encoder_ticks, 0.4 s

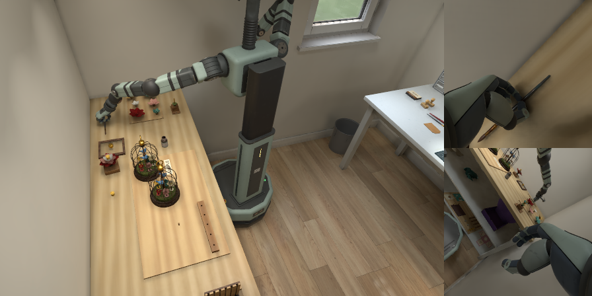R joints 145 34 5 137 -10 -15 -100, 327 -130 156, 0 7 -100, 5 100 7, 37, tips 13 15 104, 20 64 105, 5 65 105, -8 34 55. L joints 45 72 120 46 41 23 -48, 415 721 0, 8 -2 -100, -23 -97 0, 0, tips 15 -30 90, 16 -45 92, 5 -38 54, -8 -36 48. Torso joints 789. Base. Camera -1012 860 1113, 58 -40 -71, -53 -84 4
3703,2440,2107,3605,1940,1882,913,37,13,15,104,20,64,105,5,65,105,-8,34,55,2562,2862,3414,2566,2520,2313,1507,0,15,-30,90,16,-45,92,5,-38,54,-8,-36,48,789,0,0,2048

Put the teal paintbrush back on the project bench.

3702,2439,2108,3604,1939,1881,915,37,12,15,104,20,64,105,5,65,105,-8,34,55,2559,2856,3411,2560,2512,2311,1507,0,15,-34,88,17,-41,89,5,-37,54,-8,-36,48,789,0,0,2048
